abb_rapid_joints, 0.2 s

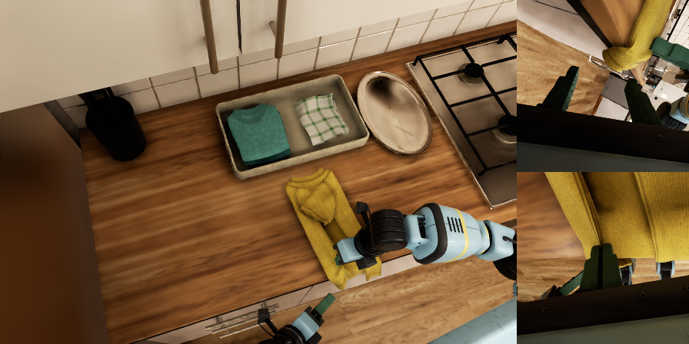R joints 119 18 -80 89 94 -84 72, 523 14 951, 1 29 -96, -1 -96 -29, 2. L joints 125 62 -114 136 -138 18 -50, 437 91 917, 39 -78 -49, 22 -43 87, 61. Torso joints 369. Base. Camera 374 281 1944, 40 -13 -91, -29 -96 1
T_ROB_R: MoveAbsJ [118.7,17.6,-79.9,89.3,93.7,-83.6,72.4], vmax, fine, tool0;
T_ROB_R: g_MoveTo 2.5;
T_ROB_L: MoveAbsJ [125.5,61.6,-114.2,135.8,-138.0,17.5,-49.6], vmax, fine, tool0;
T_ROB_L: g_MoveTo 60.7;
Set_torso [368.8];
Set_base [0.0,0.0,0.0];

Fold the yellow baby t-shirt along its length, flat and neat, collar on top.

T_ROB_R: MoveAbsJ [117.1,19.7,-79.1,90.7,93.9,-82.0,71.4], vmax, fine, tool0;
T_ROB_R: g_MoveTo 1.7;
